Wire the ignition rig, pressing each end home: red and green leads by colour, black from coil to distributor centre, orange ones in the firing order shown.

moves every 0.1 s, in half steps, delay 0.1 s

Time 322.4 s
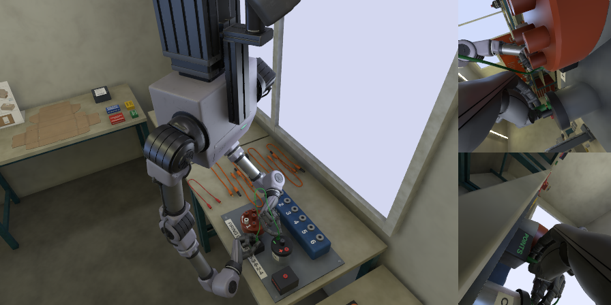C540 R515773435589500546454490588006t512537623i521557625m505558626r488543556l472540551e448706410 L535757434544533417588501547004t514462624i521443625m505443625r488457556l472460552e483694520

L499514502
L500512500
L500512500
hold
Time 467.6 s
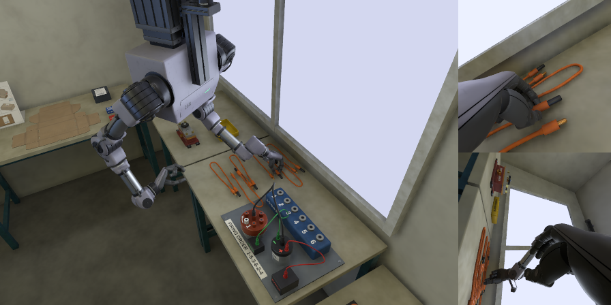C540 R433757521596518521491448585029t515525624i522569625m505569625r489540566l473537560e373680493 L550787553507599486410500456009t514464624i522439625m505441624r488459558l473462553e459700577

L497496500r500499499l500499499
L499484502500500500500
L502470501t504470486i499516494m500515493r500499499l500499499
R501500498 L503458503t503476491i499513496m500512495r500499499l500499499
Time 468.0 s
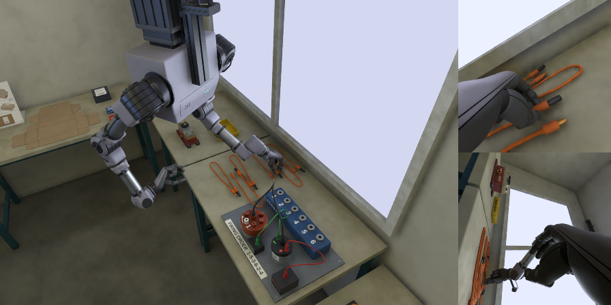C540 R432757521596518521491448585029t515525624i522569625m505569625r489540566l473537560e372680493 L550785553507599486410500456009t514464624i522439625m505442625r488458556l473461552e459700578

R504502493498500499500 L506440500497506492500
R509502487498500496500 L507426498493510484500l500499499
R514504480498500496500 L510410501493516478500t504475490i499514495
R517504475498500496500 L513396500491520474500t504471488i499515495m500514494
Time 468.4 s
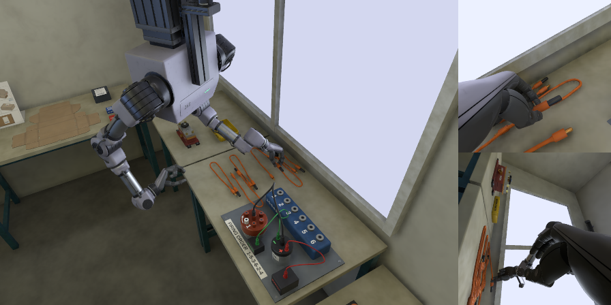C540 R433757519596517521490449585029t515525624i522569625m505569625r489540566l473537560e373681492 L551772552514598483409506460010t514465625i522439626m505442625r488457556l472460551e455697582

R517504475497500495500 L513388503491522474500t504468486i499517494m500515493
R515504476497500495500 L512388505494522476500t505465483i498519492m500517491
R517504475497502495500 L511390502497526476500
R516504472497502495500 L508392499498530477500
